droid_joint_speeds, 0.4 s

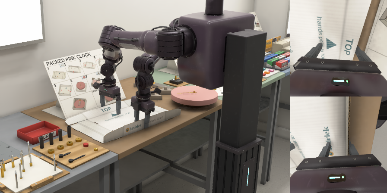R joints 86 -12 -116 86 -65 -7 97, 352 113 20, 8 0 -100, -100 -4 -8, 54. L joints 88 10 -122 57 -62 18 52, 578 117 24, -4 -1 -100, 100 3 -4, 110. Torso joints 817. Base. Camera -1012 1342 802, 69 -64 -33, -67 -74 1

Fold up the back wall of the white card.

[0.00, -0.01, 0.00, 0.00, -0.01, -0.01, 0.01, 0.54, 0.09, -0.04, 0.01, -0.05, -0.24, 0.27, -0.10, 0.00, 0.000, 0.000, 0.000, 0.000]
